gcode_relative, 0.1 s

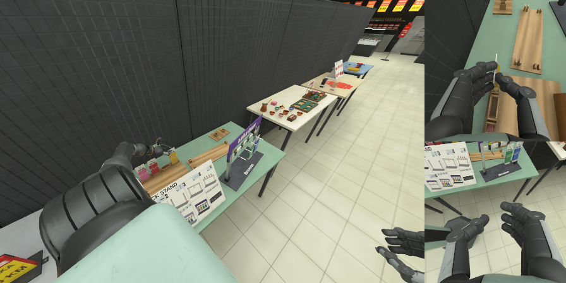R 472 -187 480, 31 65 -69, 94 -33 11, 21, tips 0 -20 145, 23 18 147, 0 18 146, -23 18 147. L 426 795 164, 76 8 -64, 3 -100 -8, 0, tips 0 7 144, 23 -5 145, 0 -8 146, -23 -7 146. Base. Head 44 41. Camera 114 60 891, 55 52 -66, 69 -72 0

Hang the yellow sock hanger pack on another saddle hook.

T1 G91 G1 X0.0 Y0.0 Z0.0 A0.0 B0.0 C0.0 S21.4
T2 G91 G1 X0.5 Y-0.1 Z4.5
T2 M100 (middle) 0.0 1.3 -0.4
T2 M100 (ring) 0.0 0.9 0.3
